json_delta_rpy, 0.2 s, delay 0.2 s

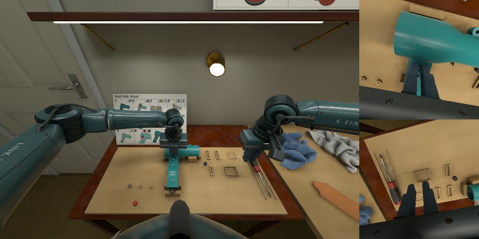R 372 -250 913, 1 0 -100, 0 100 0, 14. L 455 28 817, 0 3 -100, -1 -100 -3, 8. Base. Head 0 38. Camera 116 0 1288, 79 0 -61, 0 -100 0

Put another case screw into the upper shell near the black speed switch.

{"left": {"position": {"x": -0.3, "y": -0.1, "z": -0.3}, "grip": 0.00}}
